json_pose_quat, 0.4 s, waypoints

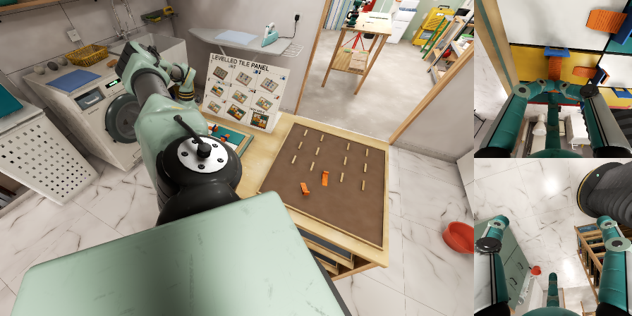R 345 -475 268, 0 0 -100, 0 100 0, 142, tips 0 -82 147, 71 41 147, -71 41 147. L 50 764 72, -15 -14 -98, 97 -22 -11, 3, tips 0 10 145, 7 -1 144, -10 -6 147. Base. Head 71 50. Camera 48 74 644, 21 61 -77, 95 -33 0
{"right": {"position": [0.345, -0.475, 0.268], "rotation": [0.001, 0.000, -1.000, 0.000], "gripper": 0.142, "thumb": [0.000, -0.082, 0.147], "index": [0.071, 0.041, 0.147], "middle": [-0.071, 0.041, 0.147]}, "left": {"position": [0.050, 0.764, 0.072], "rotation": [0.009, 0.773, 0.626, -0.101], "gripper": 0.003, "thumb": [0.000, 0.010, 0.145], "index": [0.007, -0.001, 0.144], "middle": [-0.010, -0.006, 0.147]}, "base": [0.000, 0.000, 0.000], "head": [1.239, 0.870]}

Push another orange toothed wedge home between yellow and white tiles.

{"right": {"position": [0.345, -0.476, 0.268]}, "left": {"position": [0.051, 0.766, 0.065], "rotation": [0.009, 0.774, 0.626, -0.100], "gripper": 0.000, "thumb": [0.000, 0.002, 0.141], "index": [-0.005, 0.000, 0.138], "middle": [0.004, 0.004, 0.138]}}
